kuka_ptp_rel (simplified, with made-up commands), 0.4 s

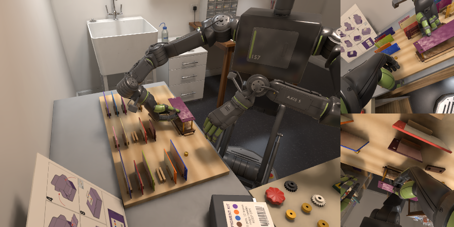R joints 49 54 -49 76 112 -106 80, 395 -260 90, -53 84 -9, -3 -12 -99, 0, tips 14 40 124, 24 53 125, 6 54 125, -10 43 56, -22 42 51. L joints 68 18 -78 107 48 -70 52, 430 -89 88, -9 -11 -99, -80 61 0, 35, tips 15 -22 125, 21 -71 125, 4 -72 126, -12 -73 122, -27 -75 109. Torso joints 387. Base. Camera 1046 66 618, -71 -39 -59, -48 88 0

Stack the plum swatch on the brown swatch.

R: PTP_REL {A1 1.23, A2 -0.56, A3 -1.03, A4 -0.01, A5 -1.56, A6 -1.09, A7 2.42}
L: GRIP(35.1)
